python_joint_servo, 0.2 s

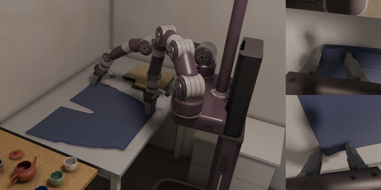R joints 7 91 -3 36 1 30 -1, 716 -273 798, 44 -5 -90, 13 99 2, 56. L joints -52 45 30 90 -2 14 42, 297 -109 795, 1 0 -100, 20 98 0, 55. Torso joints 731. Base. Camera -87 1313 1767, 25 -82 -51, -94 -33 6
right.servo_j([0.130, 1.587, -0.047, 0.624, 0.022, 0.516, -0.009])
right.gripper.move(0.056)
left.servo_j([-0.902, 0.792, 0.527, 1.567, -0.030, 0.246, 0.733])
left.gripper.move(0.055)
torso.move(0.731)
base.move(0.000, 0.000, 0.000)

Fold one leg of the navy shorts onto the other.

right.servo_j([0.118, 1.594, -0.046, 0.619, -0.023, 0.511, 0.035])
right.gripper.move(0.048)
left.servo_j([-0.890, 0.786, 0.534, 1.577, -0.003, 0.231, 0.696])
left.gripper.move(0.048)
